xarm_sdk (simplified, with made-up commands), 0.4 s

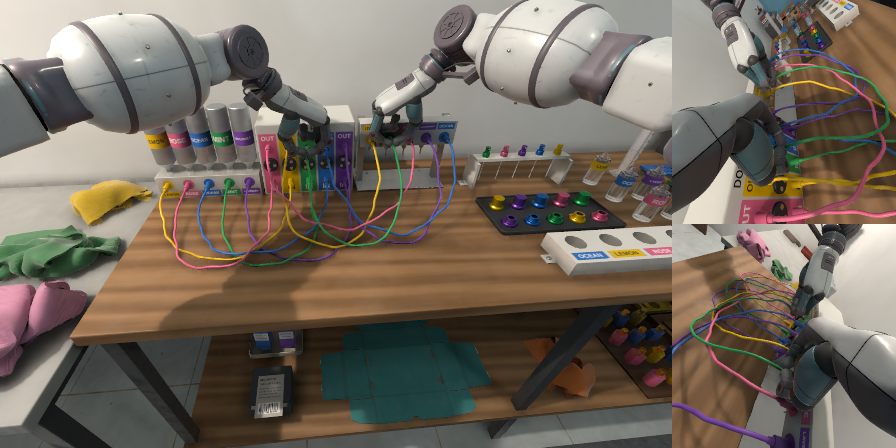R 948 -197 940, 12 -3 -99, 6 100 -2, 0, tips 25 48 133, 28 68 136, 8 54 83. L 927 7 930, 18 4 -98, -30 95 -2, 0, tips 21 -49 134, 28 -66 136, 9 -56 78. Base. Head -5 38. Camera 260 -7 1248, 78 -6 -62, -8 -100 0
right.set_servo_cartesian([948.2, -196.7, 939.8, -178.8, 7.1, 177.0])
right.set_gripper_position(0)
right.move_thumb(24.6, 47.9, 133.4)
right.move_index(27.8, 67.9, 135.8)
right.move_middle(8.5, 54.5, 83.1)
left.set_servo_cartesian([927.4, 6.9, 930.0, -179.1, 10.3, -162.4])
left.set_gripper_position(0)
left.move_thumb(20.9, -48.6, 134.1)
left.move_index(27.6, -65.7, 135.9)
left.move_middle(9.1, -55.6, 78.4)
base.move(0.0, 0.0, 0.0)
head.move(-4.6, 38.2)

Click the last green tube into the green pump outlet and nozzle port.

right.set_servo_cartesian([951.4, -197.0, 939.8, -178.9, 7.3, 176.9])
right.move_thumb(27.1, 67.5, 121.9)
right.move_index(31.7, 48.9, 122.9)
right.move_middle(8.5, 55.5, 81.8)
left.set_servo_cartesian([931.5, 7.6, 929.0, -179.1, 10.3, -162.3])
left.move_thumb(25.9, -65.5, 125.1)
left.move_index(30.6, -50.7, 126.8)
left.move_middle(9.0, -55.6, 81.1)
head.move(-4.5, 38.2)
